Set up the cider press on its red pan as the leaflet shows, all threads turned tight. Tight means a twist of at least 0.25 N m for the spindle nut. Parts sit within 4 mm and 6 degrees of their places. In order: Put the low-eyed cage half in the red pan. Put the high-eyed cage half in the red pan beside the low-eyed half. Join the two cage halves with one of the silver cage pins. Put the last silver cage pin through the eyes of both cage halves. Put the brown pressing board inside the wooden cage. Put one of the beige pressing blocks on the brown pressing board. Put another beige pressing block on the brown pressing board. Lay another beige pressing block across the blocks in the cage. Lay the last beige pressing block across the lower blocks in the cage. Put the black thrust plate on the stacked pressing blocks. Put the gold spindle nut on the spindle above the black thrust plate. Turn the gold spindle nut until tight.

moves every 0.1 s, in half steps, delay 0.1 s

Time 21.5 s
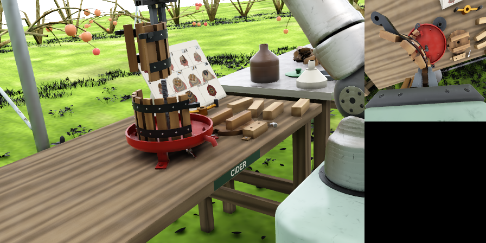C518 R484521526500600500580500560012e543472458

R552510592501456502500
R541536583501462502500
R529562568500472500500
R513586544500484500500
R499600523498494501500
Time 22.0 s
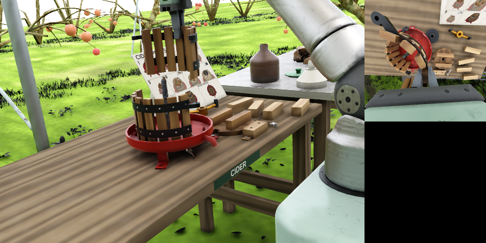C518 R496529550500600500552500586012e544484474

R494606513
R493606511
R493592504
R491574499
R489552493
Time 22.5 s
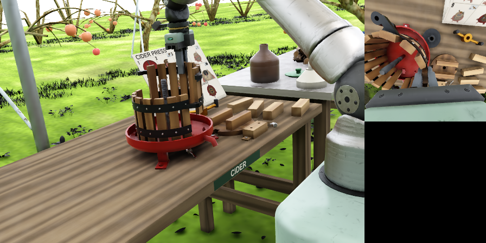C518 R495560555500600500550500587012e543491479

R492530490
R495514491
R496506495
hold
R499498498
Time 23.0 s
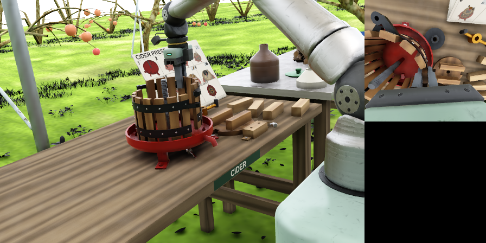C518 R493567553500600500550500587012e542491479

hold
hold
R500496500498498501500
hold
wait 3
R500504494500500500500
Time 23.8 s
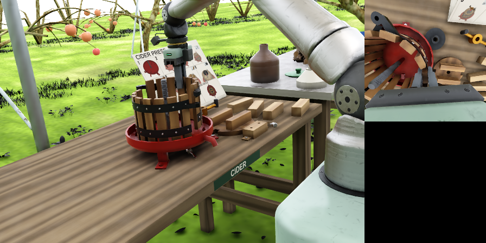C518 R493567553500600500549500587012e542491479

R497510491
R497510492
R499510496
R499508498
R499506498
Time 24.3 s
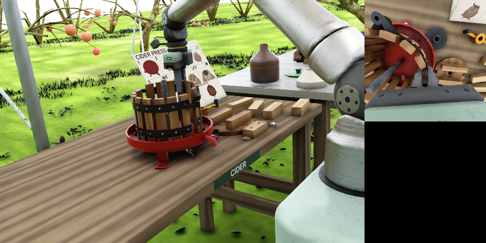C518 R493570552500600500549500587012e542491479

R499506498
R499506498
hold
hold
R500498500501502502500
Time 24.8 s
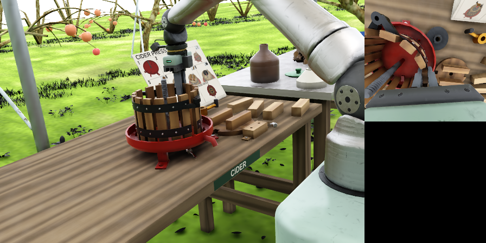C518 R492572551500600500549500587012e542491479

hold
hold
R499502498502500499518
hold
R500502500501500502500
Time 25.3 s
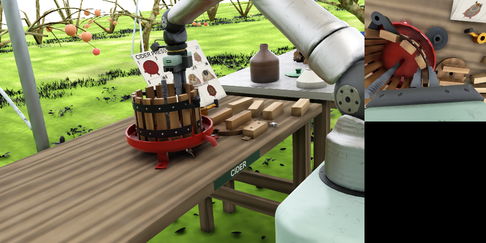C518 R492572551500600500549499587029e542491479

hold
hold
hold
R500480500
R500460500
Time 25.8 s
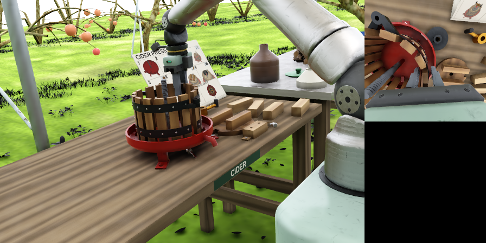C518 R493572551500600500549500587030e542491479

R504450499500506500500
R510450499503514501497
R523462499505528503500
R535478499508546504500
R544488498508560506500
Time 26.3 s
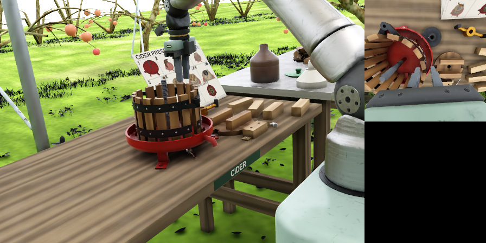C518 R496560551498600504563498577027e544485475

R547486497509568508500e529456467
R551486496508570510500e528456465
R552486497508570512500
R551484496509570514500
R551486496508570516500
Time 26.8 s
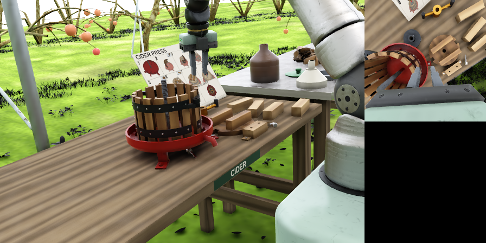C518 R510557550495599515598502522027e551473465

R552486497508570516500
R552486497506570519500
R552486497505570521500
R554486497505570521500
R551494496505568521500
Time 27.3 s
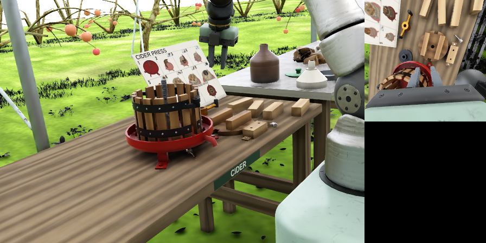C518 R525553549490596526588520457027e556465455

R551502496504568524500
R552518497503566528500
R554534497503566528500
R554546497503566528500
R549554496502564531500
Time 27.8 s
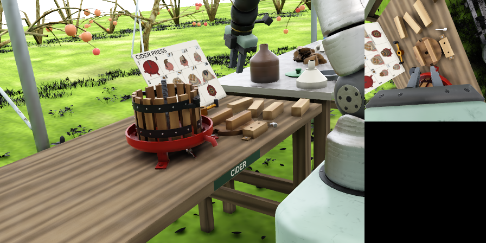C518 R539557548487592537536539415027e560460448

R554558497503564533500
R554558497501564534500
R551558496499564536500
R549554496501558535500
R541542497501544527500
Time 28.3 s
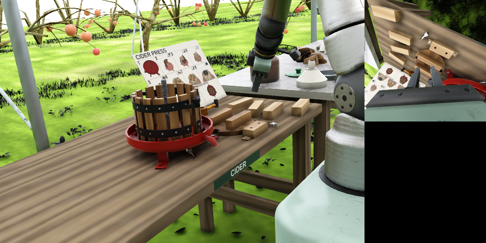C518 R555575547483586548461539417027e569462454

R528530497501532521500
R518524498500526519500
R521524499499524517500
R520526497499524515500
R520524497499522515500
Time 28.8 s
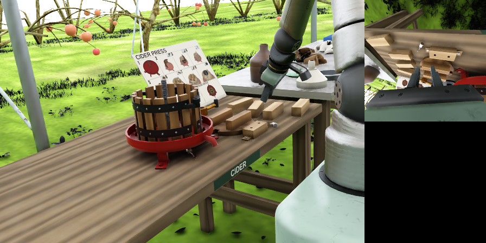C518 R561582547482583553436531430027e581464458

R520520497499522517500e608530514
R521518499500522519500e598534509
R519518500501520516500e581534509
R519520500501522516500e571536510
R523528499499528523500e588550511
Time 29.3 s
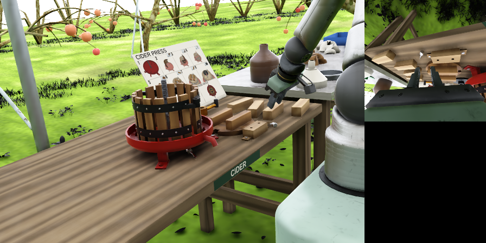C518 R567588546481580556418519445027e607472462

R530534496499532528500e604566507
R527528497499526523500e587560502
R515518499499518515500e555542501
R508510499499510509500e529524499
R506506500499504504500
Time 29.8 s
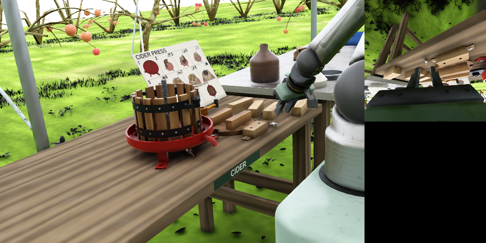C518 R573595546479577560406501466027e629486463

hold
hold
hold
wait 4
R496510506500506500500
R490522514500510500500
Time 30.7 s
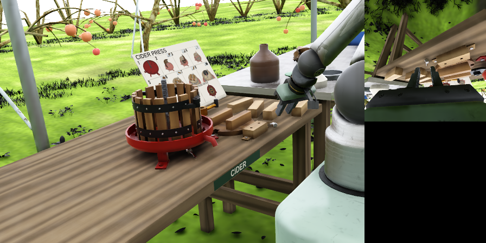C518 R573595546479577560405500467027e630487463

R486534522502510499500
R486540528502510499500
R489540529
R492534528
R494526521
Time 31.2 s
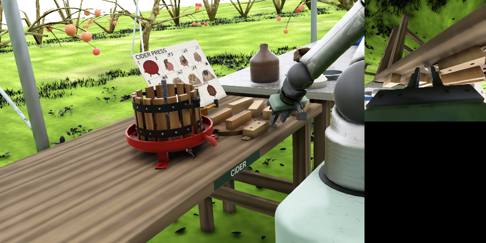C518 R570605553484577562403500475027e631498473

R494520515
R499510509
hold
R500500500
R500500500500500500473
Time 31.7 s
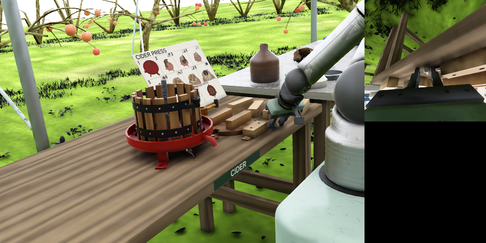C518 R569609556484577562403500475027e630503476

hold
hold
hold
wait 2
R500480500
R498460501
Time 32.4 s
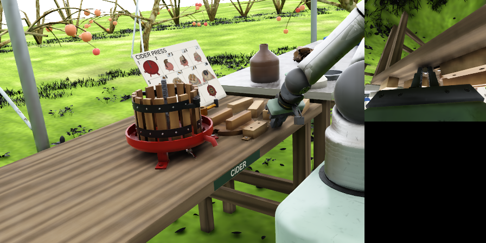C518 R569608556484577562403500475014e630503476

R499456498
R499464498
R500476500
R501488502
hold
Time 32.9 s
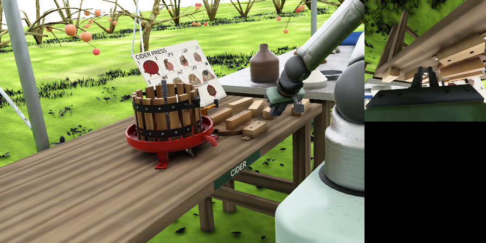C518 R569599555484577562403500475014e626493472

hold
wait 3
R487486504501496496500
R474470511503488489500
R456452519503480478500e422446501
R442434528504474469500
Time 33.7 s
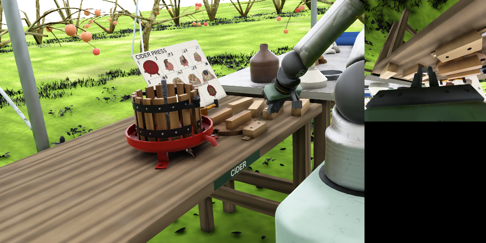C518 R566595557484577562405504470014e621489472

R427420535507468464500
R424412536506466462500e387444483
R422410539506466462500e424468487
R422412537504464463500e458490499
R422412537504464461500e473502509
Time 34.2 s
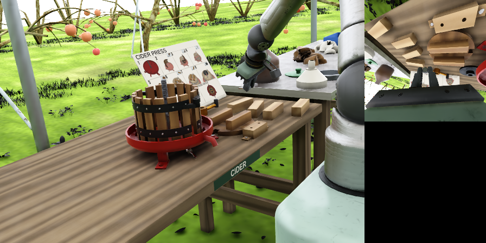C518 R545571567492577563427539443014e591473470

R422412537504464461500
R422414537504464461500
R422414537502464461500
R418416532501462458500
R415424524502458455500
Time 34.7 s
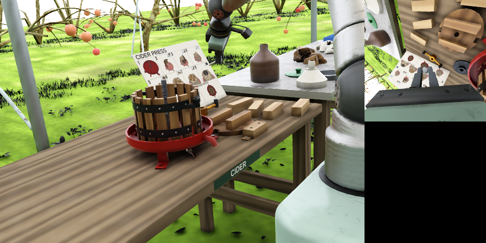C518 R525549576499577563465559427014e583477475

R404448503501454451500
R398474479499452448500
R396502459499450446500
R397520446496450444500
R398528441494452445500
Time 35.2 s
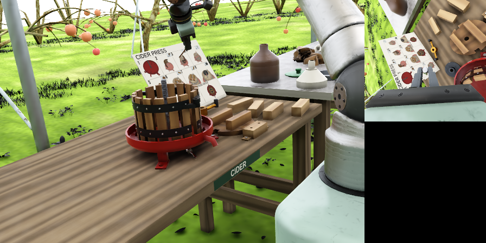C518 R498538574507577564529560425014e564483480

R397532439493454448500
R400530441493454448500
R403528442491454448500
R415524448491460454500
R433520457492468463500
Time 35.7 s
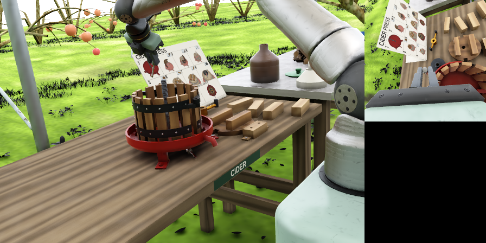C518 R470546558518574564582525448014e540492479

R453514472494478475500
R471508482497486484500
R484504491499492492500
R492502494499496496500
hold
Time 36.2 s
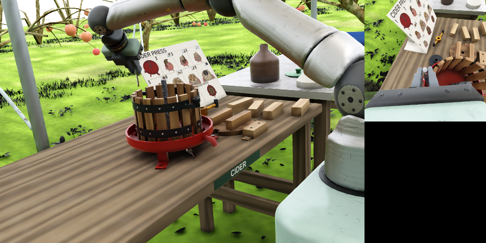C518 R458549550522573565594503465014e528499476

hold
hold
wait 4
R499508498504500501500
R498516494507500502500
R499516496
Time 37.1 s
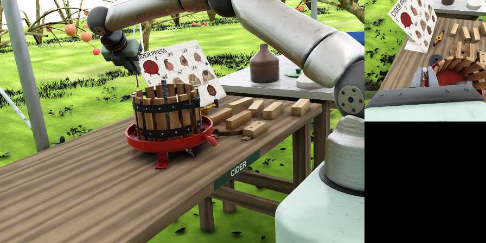C518 R458551550522572566594503466014e528499476

R498512501
R502512506
R503510509
R503510508
R501510502
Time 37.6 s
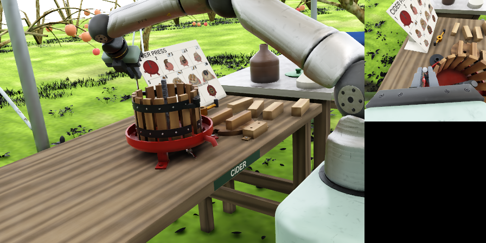C518 R458554550521571567594504466014e528500476

R499508498
R499508498
R499510498
R499510498
R500508500
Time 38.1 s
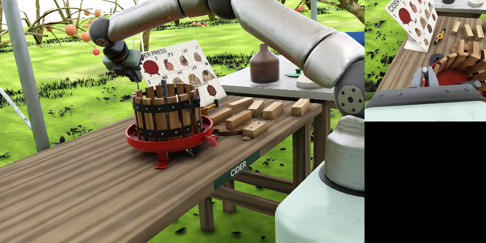C518 R458556550521571567594504466014e528500477

R500508500
hold
hold
hold
R500508500
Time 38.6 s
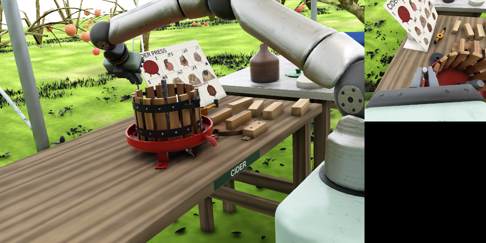C518 R458558550521571567594504466014e528501477

R500516500
R500520500
R500518500
R500512500
R500504500500500500510
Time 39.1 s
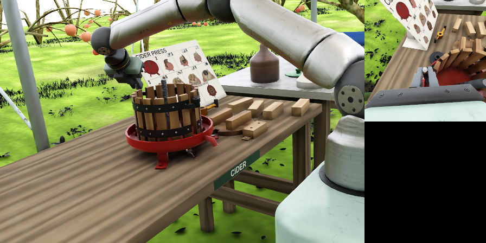C518 R458562550521571567594504466014e527502478

hold
hold
hold
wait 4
R497492491
R494480481
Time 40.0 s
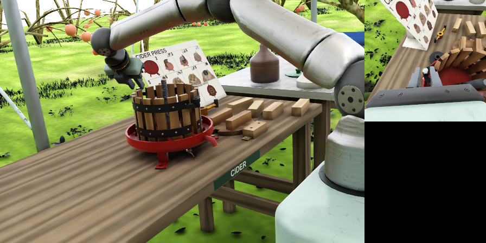C518 R458562550521571567594504466024e527502477

R492464475
R492456475e503482489
R494460481e502486493
R497470492e503492495
R499484498
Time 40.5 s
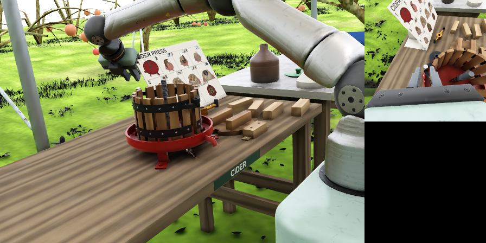C518 R456553545521571567594504466024e527498475

hold
hold
R500498500
R500490500e499490498
R500476500e500476500
R500462500e500464500
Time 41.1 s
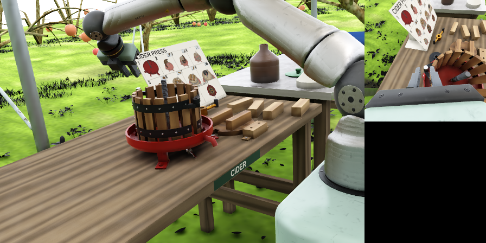C518 R456550544521571567594504466024e528495475

R501454502e499458498
R500454500e499458498
R499458498e500460500
R500460500e500460500
R500460500e500460500
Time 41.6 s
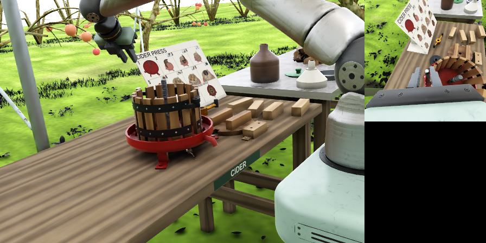C518 R456538544521571567594504466024e528486474

R500462500e500460500
R500468500e501462502
R500478500e499468503
hold
hold
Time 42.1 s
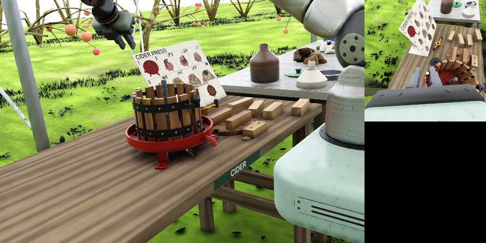C518 R456529544521571567594504466024e528475475

hold
R500498500
hold
R501500496501502504500
R501502483506508511500
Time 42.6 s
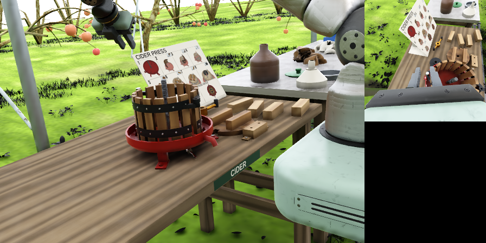C518 R456529544521571567594504466024e528475475

R501506466510516524500
R502512444513526540500
R505512427515532552500
R503514415516536560500
R504518412513540565500
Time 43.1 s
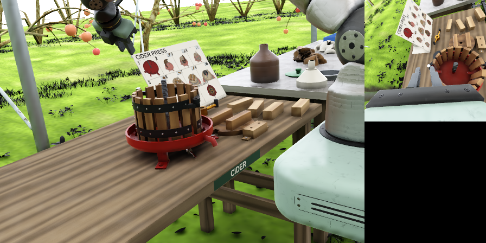C518 R456531532513569571580534451024e533466471

R506518411512540568500e523460473
R506518411513538570500e516466473
R509524415508538569500
R516536423506538570500
R533556442505536570500
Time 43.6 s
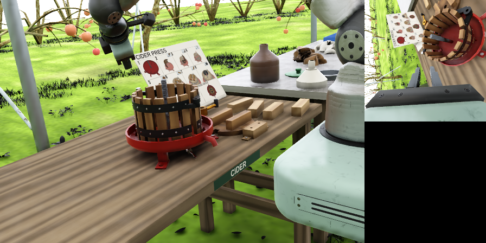C518 R459538505495563578514577438024e539454462

R550576460502534569500e508504510
R563588479500530563500e504520530
R566596490499526559500e499536542
R570600494498526558500e495552554
R570600495496524558500e492570564
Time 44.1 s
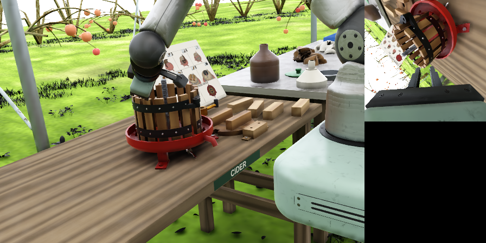C518 R472558497483555582456570443024e540458467

R568598496496522558500e494584570
R568596494496522558500e495602573
R568596494494520557500e504618575
R564590496493518555500
R556578496492516547500
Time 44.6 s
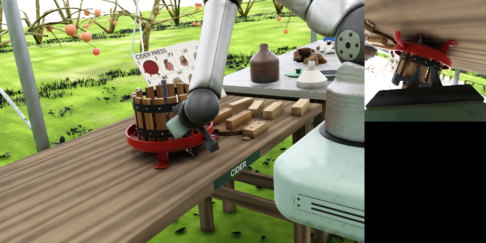C518 R492586496472546584416531455024e539483487

R542560494495512535500
R528540497497508524500
R516524499499504515500
R509512501
R503506501499500503500
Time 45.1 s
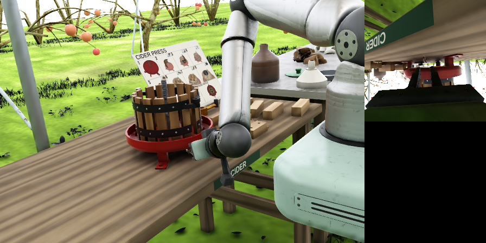C518 R503601495467540585407501464024e543506497

hold
hold
hold
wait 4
R497506511
R491512524500502500500
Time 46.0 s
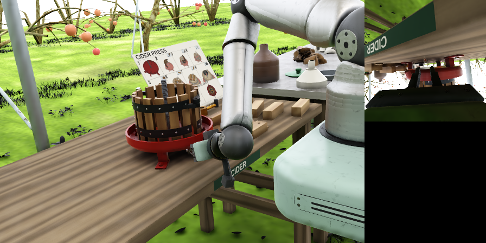C518 R502601495467541585407500463024e543506497

R485516537
R481520544
R483520544
R485516539
R489512529
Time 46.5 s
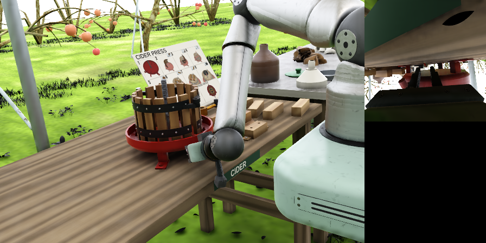C518 R499606505468541585407500464024e544507498

R492510522
R497506511
hold
hold
R499500498500500500476
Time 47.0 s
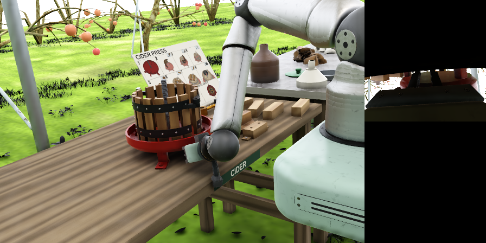C518 R497608510468541585407500464024e545508498

hold
hold
hold
hold
hold
R506498485
